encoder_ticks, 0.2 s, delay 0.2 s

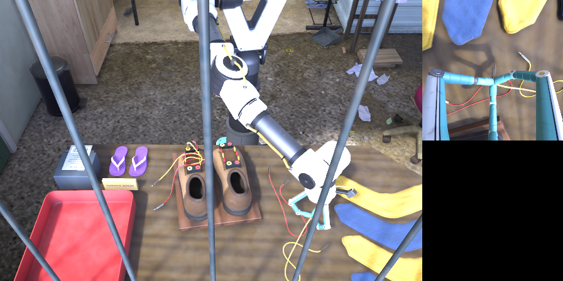R joints 80 -3 -105 32 -83 73 -94, 665 69 818, 0 0 -100, 63 -78 0, 0, tips 0 -3 166, 5 5 168, -5 4 165. Torso joints 399. Base. Camera 1241 -305 1835, -69 8 -72, 14 99 -2
2963,2017,849,2411,1100,2878,981,0,0,-3,166,5,5,168,-5,4,165,399,0,0,2048

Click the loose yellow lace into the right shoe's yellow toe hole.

2994,2036,856,2453,1105,2902,1001,24,0,16,152,-19,-11,148,17,-10,150,399,0,0,2048
